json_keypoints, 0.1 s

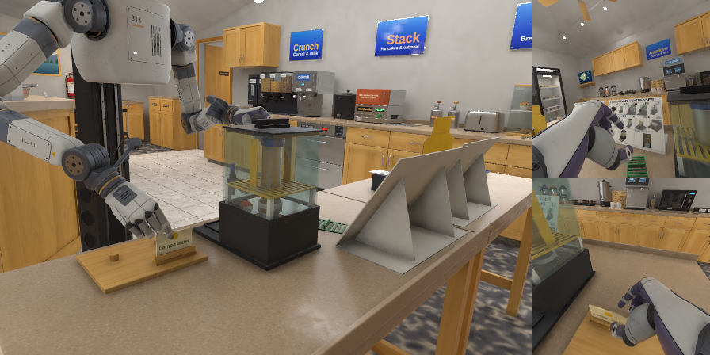R 489 -343 867, 21 52 -83, 93 -37 0, 16, tips 15 25 124, 15 68 126, 6 44 74, -10 40 66, -21 39 59. L 519 95 1052, 68 -36 -64, -73 -33 -59, 19, tips 15 -23 124, 15 -70 125, 6 -43 74, -10 -40 66, -21 -39 60. Camera 1012 -919 1174, -42 88 -23, 90 44 4
{"right": {"points": [464.0, -404.7, 966.9, 472.2, -336.3, 867.0, 505.4, -349.4, 867.2], "thumb": [14.6, 25.2, 124.2], "index": [15.1, 68.2, 125.7], "middle": [6.4, 43.6, 73.9], "ring": [-9.9, 40.2, 66.0], "little": [-21.3, 39.2, 59.5]}, "left": {"points": [437.3, 137.7, 1129.3, 504.5, 88.3, 1040.9, 532.8, 101.1, 1063.7], "thumb": [15.4, -23.4, 123.9], "index": [15.3, -70.5, 125.2], "middle": [6.4, -43.4, 74.0], "ring": [-9.9, -40.1, 65.9], "little": [-21.5, -38.9, 59.7]}}

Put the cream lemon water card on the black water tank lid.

{"right": {"points": [464.3, -402.6, 954.0, 472.6, -334.3, 854.0, 505.8, -347.4, 854.2], "thumb": [14.4, 25.1, 124.2], "index": [14.9, 68.6, 124.9], "middle": [6.3, 43.6, 74.0], "little": [-21.1, 39.2, 59.6]}, "left": {"points": [437.4, 137.5, 1129.2, 504.5, 88.1, 1040.8, 533.0, 101.0, 1063.7], "thumb": [15.3, -23.5, 123.9], "index": [15.3, -70.2, 125.2], "middle": [6.3, -43.5, 74.2], "ring": [-10.0, -40.4, 65.2], "little": [-20.9, -39.4, 59.8]}}
